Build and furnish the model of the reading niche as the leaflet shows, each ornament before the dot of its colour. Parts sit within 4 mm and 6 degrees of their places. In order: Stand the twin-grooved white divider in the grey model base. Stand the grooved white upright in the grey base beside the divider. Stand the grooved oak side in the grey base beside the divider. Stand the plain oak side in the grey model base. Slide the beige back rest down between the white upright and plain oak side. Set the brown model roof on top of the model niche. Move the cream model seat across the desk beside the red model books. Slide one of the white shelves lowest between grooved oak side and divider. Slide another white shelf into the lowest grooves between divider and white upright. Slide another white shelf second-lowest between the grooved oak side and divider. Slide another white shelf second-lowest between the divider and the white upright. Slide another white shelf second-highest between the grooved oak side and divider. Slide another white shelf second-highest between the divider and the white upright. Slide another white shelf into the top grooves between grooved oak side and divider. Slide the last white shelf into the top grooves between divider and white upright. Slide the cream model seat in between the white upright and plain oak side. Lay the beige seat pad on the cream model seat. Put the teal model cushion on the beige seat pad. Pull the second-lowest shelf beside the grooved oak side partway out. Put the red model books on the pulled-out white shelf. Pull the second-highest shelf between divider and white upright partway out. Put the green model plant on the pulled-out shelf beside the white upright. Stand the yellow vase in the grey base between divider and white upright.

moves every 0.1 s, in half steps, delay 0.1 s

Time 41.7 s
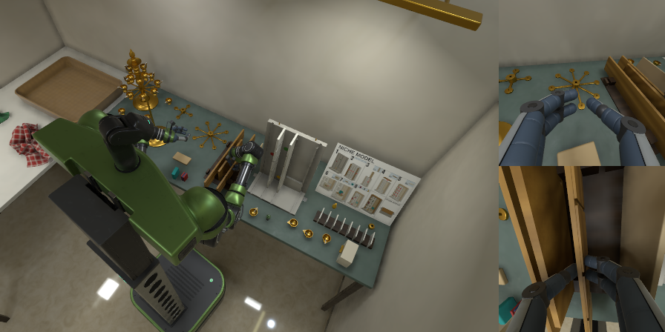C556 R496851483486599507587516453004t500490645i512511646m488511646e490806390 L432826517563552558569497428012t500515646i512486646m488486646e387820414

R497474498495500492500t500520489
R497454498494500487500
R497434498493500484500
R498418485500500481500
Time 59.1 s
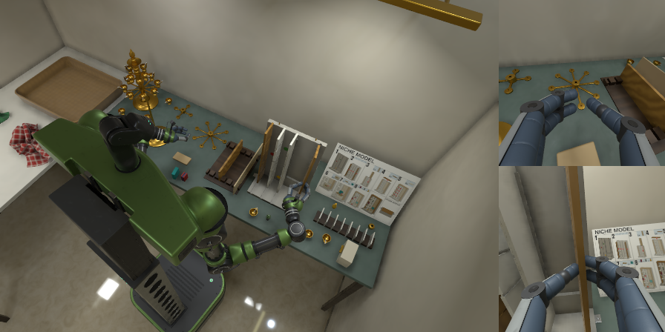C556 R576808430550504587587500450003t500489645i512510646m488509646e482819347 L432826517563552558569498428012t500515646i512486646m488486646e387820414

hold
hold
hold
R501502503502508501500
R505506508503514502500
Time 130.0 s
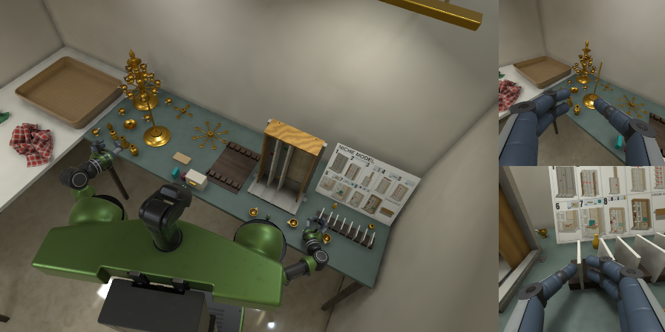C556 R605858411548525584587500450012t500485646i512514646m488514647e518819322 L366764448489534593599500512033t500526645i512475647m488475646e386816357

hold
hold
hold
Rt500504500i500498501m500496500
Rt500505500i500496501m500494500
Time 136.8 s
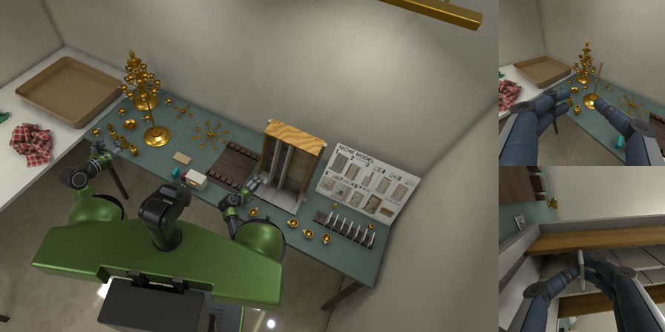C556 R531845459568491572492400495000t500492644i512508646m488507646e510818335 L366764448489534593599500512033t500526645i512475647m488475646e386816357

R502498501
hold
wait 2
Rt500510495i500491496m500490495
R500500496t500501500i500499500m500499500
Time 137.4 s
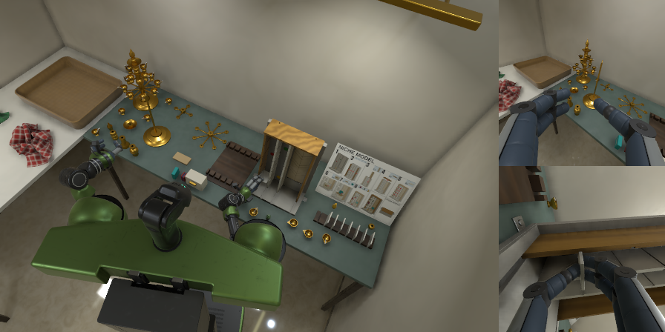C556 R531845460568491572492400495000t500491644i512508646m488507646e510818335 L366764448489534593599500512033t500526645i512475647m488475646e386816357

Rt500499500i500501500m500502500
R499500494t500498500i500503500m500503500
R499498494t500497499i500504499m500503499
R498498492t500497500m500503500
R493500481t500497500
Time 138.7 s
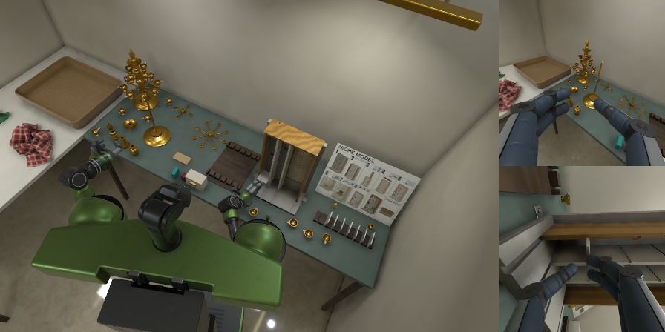C556 R531848453569504572498400508013t500485646i512516647m488515647e511819331 L366764448489534593599500512033t500526645i512475647m488475646e386816357

R520502532i500498499
R518502523
R511500516
R507500507i500495498
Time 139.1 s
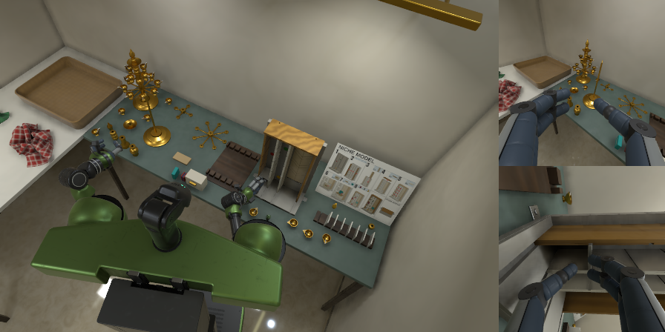C556 R534848458569505572498400509014t500485646i512518648m488515647e511818335 L366764448489534593599500512033t500526645i512475647m488475646e386816357

R505500503
Ri500494498
hold
R503500499i500493498
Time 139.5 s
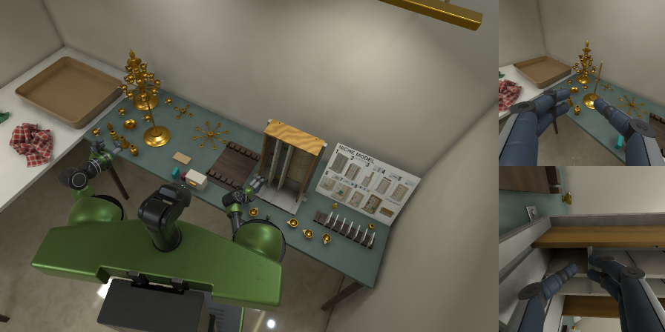C556 R534848459569505572498400509014t500485646i512517647m488515647e510818336 L366764448489534593599500512033t500526645i512475647m488475646e386816357

hold
Ri500492498
hold
R497500489i500492498
R488502471i500491497
R499500450505502510500
R529494431512504529500i500497499
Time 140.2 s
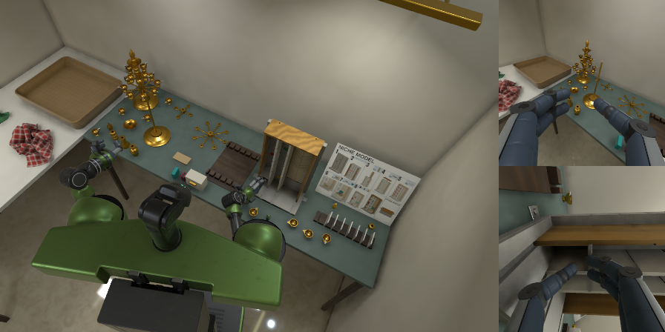C556 R533849457569506572499400509011t500485646i512511645m488515647e511818335 L366764448489535593599500512033t500526645i512475647m488475646e386816357

R570490426521506546500i500504501
R603488425527506559500i500505502
R621492427530508566500
R623496424533508568500
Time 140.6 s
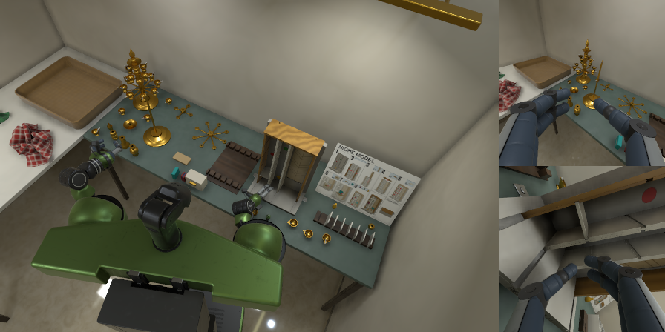C556 R547848444568518571529404496012t500485646i512513646m488515647e513820317 L366764448489534593599500512033t500526645i512475647m488475646e386816357

R622500418534508566500i500501500
R618504413538508564500i500501500
R616506412541508563500
R619506416542508564500
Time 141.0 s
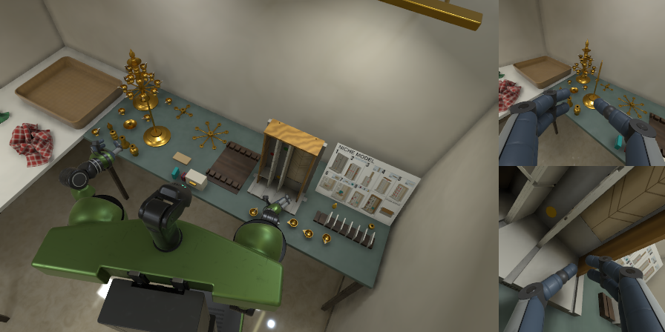C556 R564849433563528573558421480012t500485646i512514646m488515647e510819309 L366764448489534593599500512033t500526645i512475647m488475646e386816357

R623504421545508564500
R624504422546508562500
R624506419547508560500
R617508411546508559500
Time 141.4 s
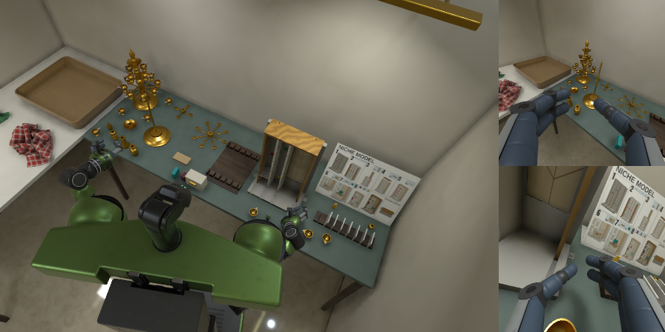C556 R584851420555532577580454462012t500485646i512514646m488515647e504819311 L366764448489534593599500512033t500526645i512475647m488475646e386816357

R611512402545508556500
R605518396543508555500
R598522415539508548500
R587526451531506538500
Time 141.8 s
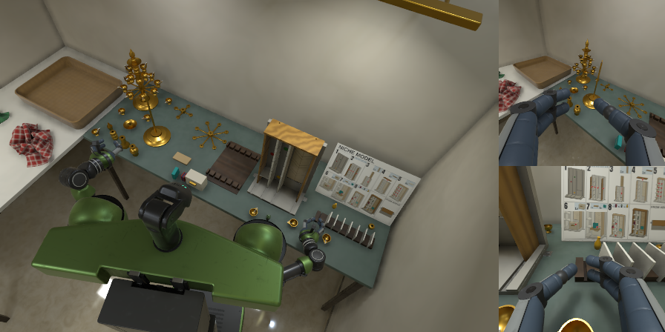C556 R604854403547528584588497452012t500485646i512514646m488515647e513820320 L366764448489534593599500512033t500526645i512475647m488475646e386816357

R572524491520504524500
R551520520
R531512529
R516506524
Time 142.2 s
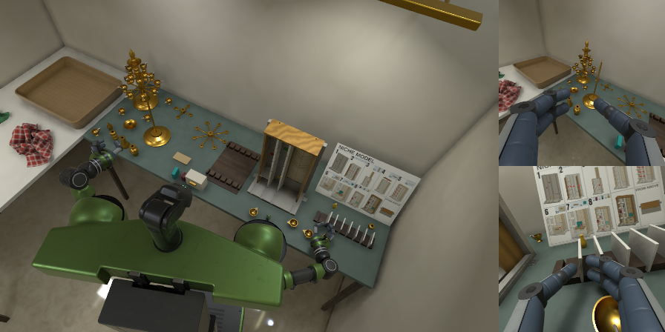C556 R614858404545526585586511451012t500485646i512514646m488515647e525819323 L367764448489534593599500512033t500526645i512475647m488475646e386816357

R508502514
hold
hold
hold
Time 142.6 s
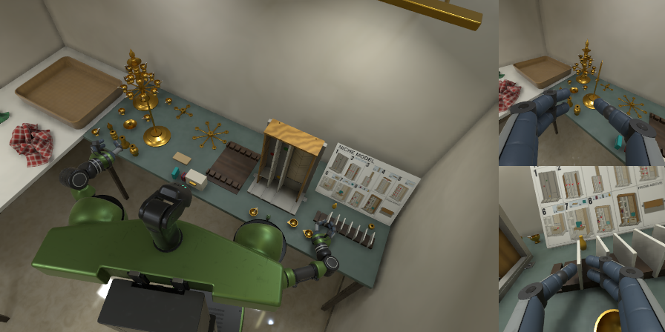C556 R615858405546526585586511451012t500485646i512514646m488515647e527819324 L366764448489534593599500512033t500526645i512475647m488475646e386816357

hold
hold
Ri500501501
hold
hold
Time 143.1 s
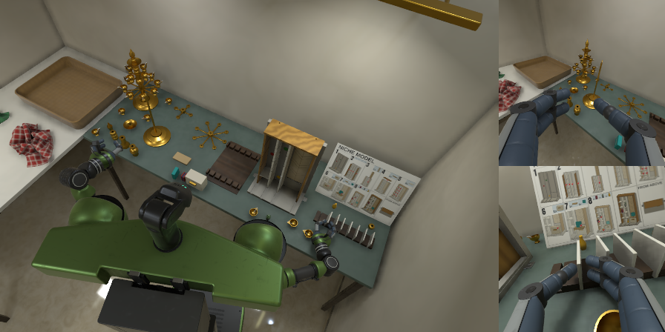C556 R615858406546526585586511450012t500485646i512514647m488515647e527819324 L366764448489534593599500512033t500526645i512475647m488475646e386816357

Rt500501500i500499500m500499500
Rt500505500i500494500m500495500
hold
Rt500506500i500494500m500495500
Rt500500499i500494500m500495500
Rt500499499i500495500m500495500
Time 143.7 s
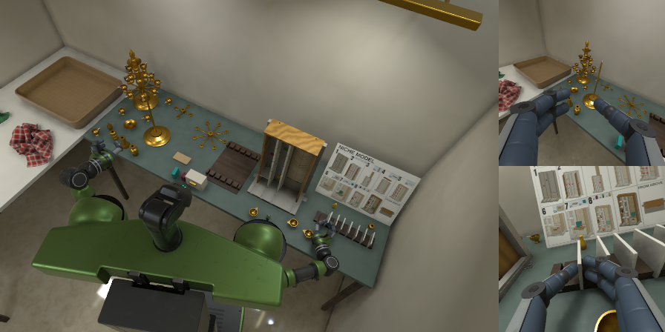C556 R615858406546526585586511451004t500488646i512509647m488510647e527819324 L366764448489534593599500512033t500526645i512475647m488475646e386816357

Rt500502499i500499499m500497500
Rt500513495i500494496m500494497
Rt500522490i500488493m500489493
Rt500525487i500483491m500485491
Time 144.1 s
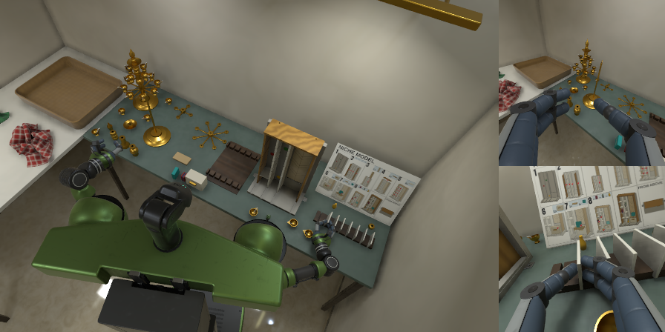C556 R615858406546526585586511451002t500488646i512507647m488506647e527819324 L366764448489534593599500512033t500526645i512475647m488475646e386816357

R501498498m500485492
R499486494
R496468488
R479448485492498495500
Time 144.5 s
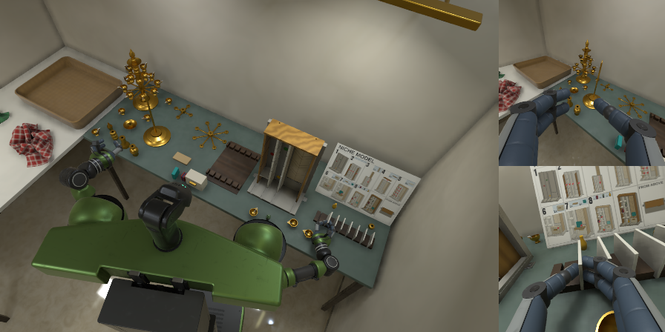C556 R615857406546526585586511451000t500490645i512507646m488506646e526819324 L366764448489534593599500512033t500526645i512475647m488475646e386816357

R457438485480496487500
R428440498463494477500
R406452514452492468500
R389464530444492461500
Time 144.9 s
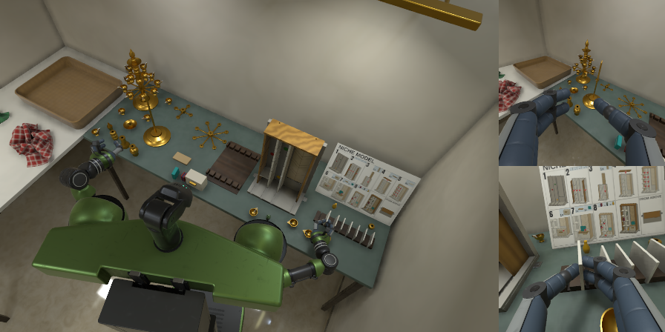C556 R607848404546533582588497452000t500490645i512507646m488506646e514820320 L367764448489534593599501512033t500526645i512475647m488475646e386816357

R382472537442492457500
R377474541444494451500
R373476541447494448500
R370476539456494442500
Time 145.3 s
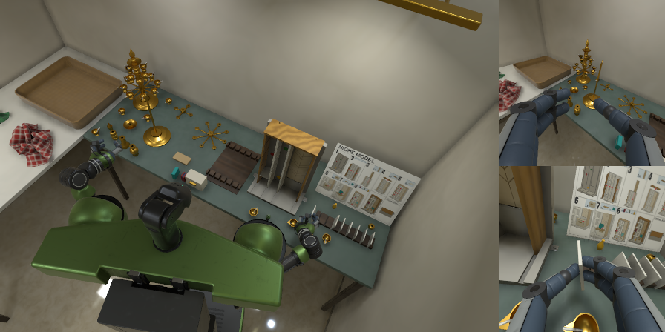C556 R591845409552546572585466461000t500490645i512507646m488506646e505819315 L366764448489534593599500512033t500526645i512475647m488475646e386816357

R368474538465492438500
R367474542475490435500
R371476551484488431500
R378486563488486429500
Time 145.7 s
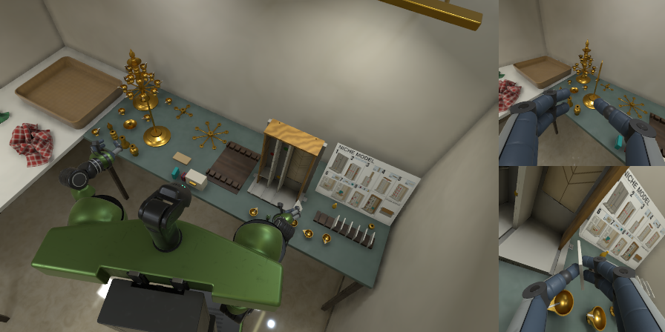C556 R569841416565541564569432475000t500491645i512507646m488506646e503817302 L366764448489534593599500512033t500526645i512475647m488475646e386816357

R385496574491484428500
R394510575489484427500
R403520569487486426500
R415528557488488429500
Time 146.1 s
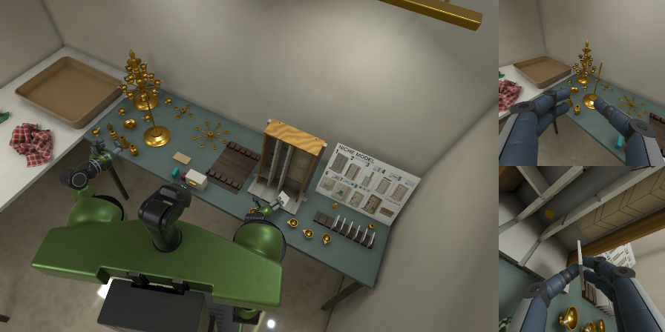C556 R550840427572518567537408485000t500491645i512507646m488506646e512818301 L366764448489534593599500512033t500526645i512475647m488475646e386816357

R430530548489490434500
R452526543492492448500
R478516543496494465500
R497508536497496482500
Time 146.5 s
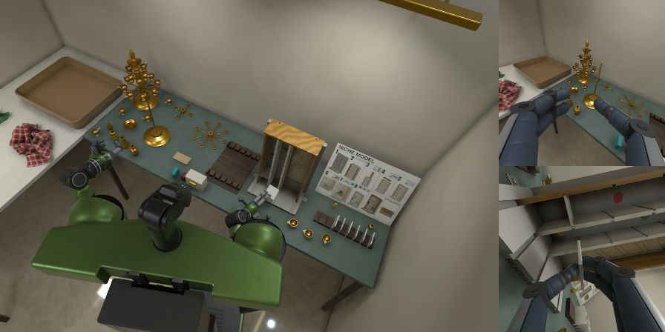C556 R537844437570493571498400492000t500491645i512507646m488506646e515819313 L366764448489534593599500512033t500526645i512475647m488475646e386816357

R506502525t500521489i500482491m500484492
hold
R504498505
R503498502500500500500
